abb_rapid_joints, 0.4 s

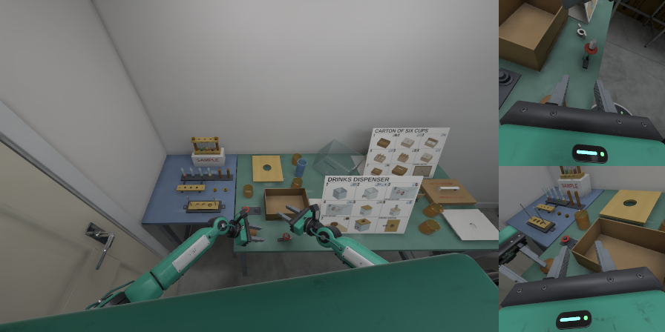R joints -11 40 -29 101 -111 6 -37, 485 -215 144, 75 54 -39, 56 -83 -7, 45. L joints 14 14 -52 80 -107 48 -64, 422 -97 81, -4 -82 -57, -99 -3 11, 44. Torso joints 910. Base. Camera 130 -12 897, 64 -8 -76, -13 -99 0
T_ROB_R: MoveAbsJ [-10.9,39.7,-29.3,101.4,-111.0,5.9,-37.4], vmax, fine, tool0;
T_ROB_R: g_MoveTo 45.0;
T_ROB_L: MoveAbsJ [14.1,13.9,-52.3,80.0,-107.4,47.6,-64.3], vmax, fine, tool0;
T_ROB_L: g_MoveTo 43.9;
Set_torso [910.3];
Set_base [0.0,0.0,0.0];

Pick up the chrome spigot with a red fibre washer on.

T_ROB_R: MoveAbsJ [-26.0,19.3,-9.6,106.8,-132.2,17.3,-36.7], vmax, fine, tool0;
T_ROB_L: MoveAbsJ [10.2,18.8,-51.6,85.6,-108.3,43.3,-68.4], vmax, fine, tool0;
Set_base [0.0,0.2,0.0];
